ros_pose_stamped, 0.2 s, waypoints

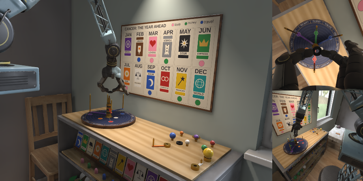R 740 86 1079, 24 25 -94, 78 -62 4, 22, tips 0 -25 158, 30 95 176, 0 20 161, -30 103 173. Camera -181 -782 1301, 80 58 -16, 59 -80 5
pose: {position: {x: 0.7404, y: 0.0863, z: 1.0792}, orientation: {x: -0.885, y: -0.433, z: -0.164, w: 0.059}}
gripper: {position: 0.0215}
thumb: {thumb_x: 0.0000, thumb_y: -0.0250, thumb_z: 0.1580}
index: {index_x: 0.0303, index_y: 0.0949, index_z: 0.1760}
middle: {middle_x: 0.0000, middle_y: 0.0198, middle_z: 0.1606}
ring: {ring_x: -0.0303, ring_y: 0.1031, ring_z: 0.1733}

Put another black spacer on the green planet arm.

pose: {position: {x: 0.7408, y: 0.0926, z: 1.0800}, orientation: {x: -0.881, y: -0.438, z: -0.165, w: 0.063}}
gripper: {position: 0.0066}
thumb: {thumb_x: 0.0000, thumb_y: -0.0214, thumb_z: 0.1566}
index: {index_x: 0.0303, index_y: 0.1019, index_z: 0.1730}
middle: {middle_x: 0.0000, middle_y: 0.0158, middle_z: 0.1586}
ring: {ring_x: -0.0303, ring_y: 0.1121, ring_z: 0.1673}
